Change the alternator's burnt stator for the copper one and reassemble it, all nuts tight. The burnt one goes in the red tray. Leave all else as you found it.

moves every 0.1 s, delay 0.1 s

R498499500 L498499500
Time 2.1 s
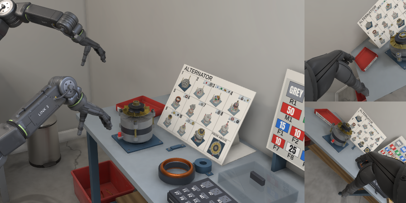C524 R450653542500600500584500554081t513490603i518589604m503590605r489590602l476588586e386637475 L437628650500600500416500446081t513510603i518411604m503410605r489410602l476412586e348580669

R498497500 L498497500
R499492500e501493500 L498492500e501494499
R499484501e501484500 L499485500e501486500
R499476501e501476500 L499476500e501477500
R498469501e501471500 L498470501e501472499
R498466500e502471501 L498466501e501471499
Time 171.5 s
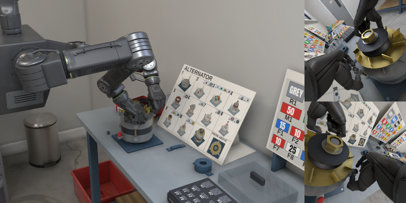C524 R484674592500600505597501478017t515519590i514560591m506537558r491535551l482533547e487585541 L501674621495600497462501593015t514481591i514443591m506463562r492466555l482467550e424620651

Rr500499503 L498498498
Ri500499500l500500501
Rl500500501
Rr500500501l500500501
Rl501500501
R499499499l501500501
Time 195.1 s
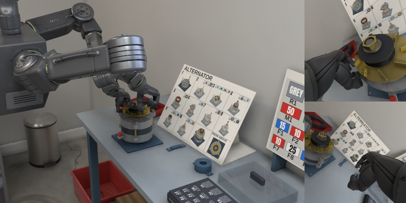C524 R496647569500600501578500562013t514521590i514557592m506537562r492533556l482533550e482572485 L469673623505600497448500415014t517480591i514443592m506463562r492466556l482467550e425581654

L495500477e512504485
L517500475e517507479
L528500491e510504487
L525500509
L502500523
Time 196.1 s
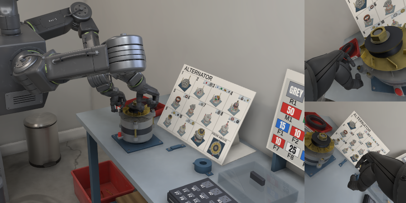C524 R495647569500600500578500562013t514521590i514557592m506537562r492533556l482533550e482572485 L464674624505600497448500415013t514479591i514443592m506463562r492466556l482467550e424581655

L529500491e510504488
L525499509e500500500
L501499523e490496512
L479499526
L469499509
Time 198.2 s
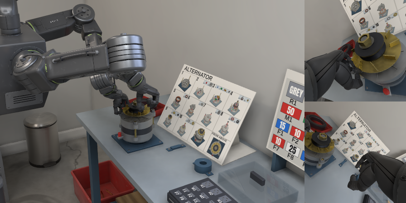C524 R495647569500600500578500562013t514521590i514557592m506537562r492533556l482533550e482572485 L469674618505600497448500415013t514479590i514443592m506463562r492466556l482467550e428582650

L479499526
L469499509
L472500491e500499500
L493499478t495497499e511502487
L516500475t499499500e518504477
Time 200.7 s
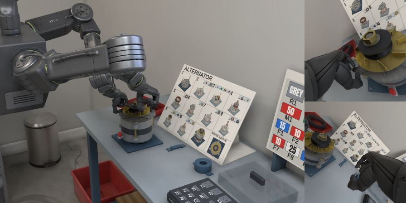C524 R495647569500600500578500562013t514521590i514557592m506537562r492533556l482533550e482572485 L467674621504600497445500416012t514478590i514443592m506463562r492466556l482467550e425582654

Lt501496500i501505500
hold
Lt500496500i500505500
Li500505500
Lt500498500i501505500
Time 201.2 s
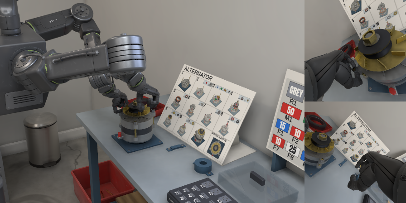C524 R495647569500600500578500562013t514521590i514557592m506537562r492533556l482533550e482572485 L467674621504600497444500417006t515475590i515448592m506463562r492466556l482467550e425582654

Lt500498500i500500499
Lt500497500i500499499
Lt500497498i501507497
Lt502485491i504519489m500500498r500500498l500500498
Lt504476482i507526478m500500497l501500498
Lt505473479i508528474r500500497
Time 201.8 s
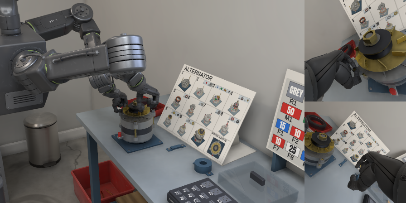C524 R496647570500600500578500562013t514521590i514557592m506537562r492533556l482533550e482572485 L467674622504600497444500417002t515472590i515450592m506463561r492466555l482467549e425581654

Lt505472478m500500497l501500498
L499500500500502499500i508529473r500500498
L499500500500505499500m500500497r500500498l500500498
L499500501500509499500r500500498l500500498
L500500501500511500500
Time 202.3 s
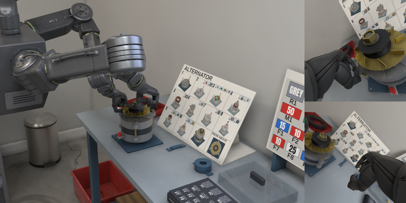C524 R495647569500600500578500562013t514521590i514557592m506537562r492533556l482533550e482572485 L467674621505600497442501419001t515470590i515449592m506463557r492466551l482467546e425581654

L500500500500512500500t504474478m500500498r500500498l500499498e497495502
L500500500501511500500
L500500500501511500500
L500500500501512500500m500499498r500499498l500499499e494501508
L501500500500512500500
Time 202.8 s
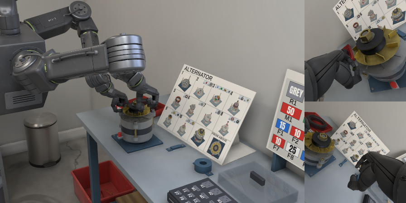C524 R495647570500600500578500562013t514521590i514557592m506537562r492533556l482533550e482572485 L467674622504600497429501429001t517470590i515449592m506463554r492466549l482466544e424580655

L501500500500512499500e491506512
L501500499500512499500e491507512
L501500499501512499500
L501500499501512500500e491507511
L501500499501512500500
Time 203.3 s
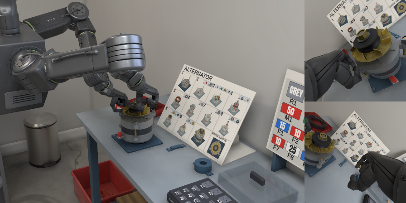C524 R495647570500600500578500562013t514521590i514557592m506537562r492533556l482533550e483572485 L467674622505600497418502442002t517470590i515449592m506462553r492465548l482465543e420581660

L501500499500512500500e489508512
L501500499500512499500i508530472r500499499
L501500499500512499500e488509513
L501500499501512499500
L501500499501512499500e489508511
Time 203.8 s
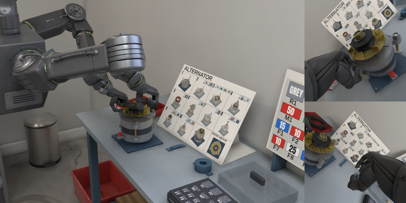C524 R495647570500600500578500562013t514521590i514557592m506537562r492533556l482533550e482572485 L467674622505600497410503457002t517470590i515449592m506462553r492465547l482465543e416583664

L501500499501512499500
L501500498500512500500e489507510
L501500498500512500500
L501500498500510500500t501475479r499499500e491507508
hold
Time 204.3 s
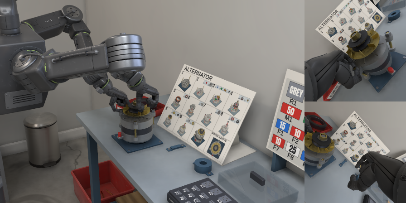C524 R495647570500600500578500562013t514521590i514557592m506537562r492533556l482533550e482572485 L467674622504600497404503472002t517470590i515449592m506462553r492465547l482465543e412586668

Lt499485491i504519488
L501500499t501500500i500501500r501501500e497505503
L500500499500494500500t500501500i500499500e498514502
L500500500499479500500t501501500i500498500
L498500500499466501500t500501500i500497500e516515489
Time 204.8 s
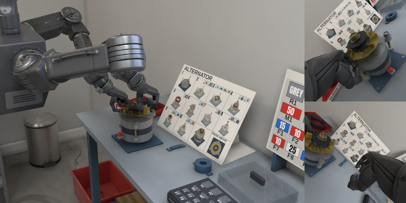C524 R495647570500600500578500562013t514521590i514557592m506537562r492533556l482533550e483572485 L468674622504600497404503472004t517472590i515449593m506462553r492465547l482465543e410588670

L498499500498458501500t500502500i499497500e525511480
L499500499498455501500t498507500i499494500m500501504r499500502l500500501e532498473
L499500499498454501500t497508500i499496499m500501506r499501503l501502503e534489468
L499499499499462501500t498505500i500498499m500501506r500501506l500502504e530485469
L498499499500476501500t499501500m499500505r500501505l500501502
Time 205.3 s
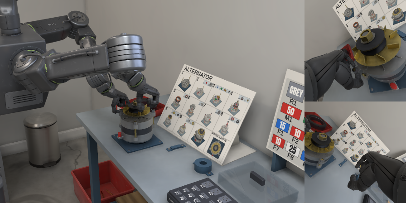C524 R496647569500600500578500562013t514521590i514557592m506537562r492533556l482533550e482572485 L468674622505600496436500423014t515479590i514443592m506464557r492466550l482467545e419591663

Lt499499500l500500501
Lm500500502r500500502l500500501
L499499501500499500500m500500502r500500502
L499499501m500500501l500500501
L499499500500499500500l501500501
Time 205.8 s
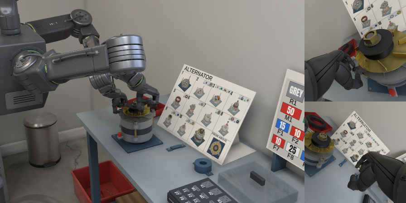C524 R495647569500600500578500562013t514521590i514557592m506537562r492533556l482533550e482572485 L467674621505600497448500415013t514479590i514443592m505464562r492466555l482467548e423588658

L499499500500494500500l501500501e505494494
L499499500500488500500l500500501e509493488
L499499501500484500500l500500501e512489483
L499500500499482501500l500500501e512490482
L499499500499481501500e511490483
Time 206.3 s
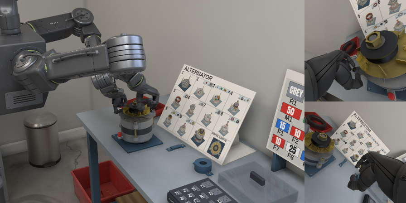C524 R495647569500600500578500562013t514521590i514557592m506537562r492533556l482533550e482572485 L467674622505600497459500409013t514479590i514443592m505464562r492466555l482467549e425586655

L499499500499481501500e510491484
L498499500500481501500e509492485
L498499500500482500500e509493484
L499499500499482500500
L499499500499482500500e507496487
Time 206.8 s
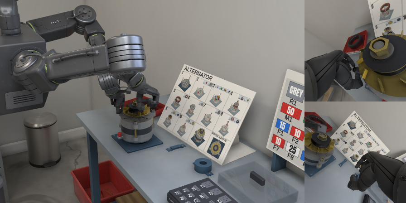C524 R495647569500600500578500562013t514521590i514557592m506537562r492533556l482533550e482572485 L467674622505600498485498401013t514479590i514443592m505464562r492466555l482467550e430583648

L499500500499482501500
L498500500499483501500e506498489
L499499500500487500500
L499499500500493500500
hold
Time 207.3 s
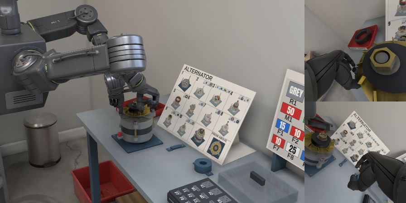C524 R496647569500600500578500562013t514521590i514557592m506537562r492533556l482533550e482572485 L468674621505600498508497400013t514479590i514443592m505464562r492466555l482467550e432582644

Lt500497500i500503500
Lt501495500i501505500
Li501505500
Lt500497500i500505500
Li500505500
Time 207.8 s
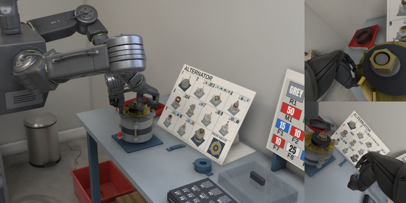C524 R495647569500600500578500562013t514521590i514557592m506537562r492533556l482533550e482572485 L468674621504600498509497400006t515475590i515447592m505464562r492466555l482467550e432582643

Lt500498500i501505500
Lt500498500i500500499
Lt500497498i501506497
Lt502484491i503517489m500500498r500500498l500500499
Lt504475482i506525479m500500497l501500498
Lt505473479i507527475r500500497
Lt505472478i507528474m500500497l501500498
Lr500500498l500500498
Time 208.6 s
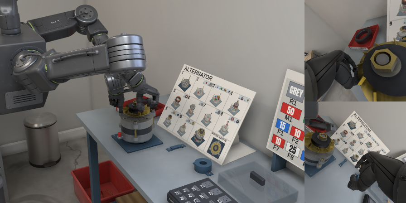C524 R495647570500600500578500562013t514521590i514557592m506537562r492533556l482533550e482572485 L467674622504600498509497400002t515472590i516450592m505464559r492466553l483467548e432582643

L499500501500503500500m500500497r500500498l500500498
L499500501500507500500i508529473r500500498l500500498
L499500501500510500500
L499500501500512500500i508529473m500500498r500500498l500499498
L499500501500512499500e498494501
